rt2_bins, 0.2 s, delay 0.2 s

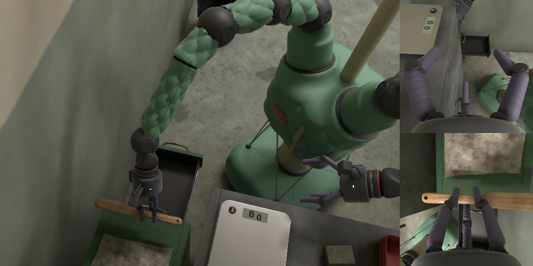R 733 42 702, 30 51 -81, 94 -30 16, 30. L 386 239 923, 64 -58 -50, -42 -81 40, 102. Camera 804 375 1794, -27 -40 -88, -85 52 3

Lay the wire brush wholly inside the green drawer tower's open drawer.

0 125 125 125 127 127 126 255 128 128 128 128 128 128 0
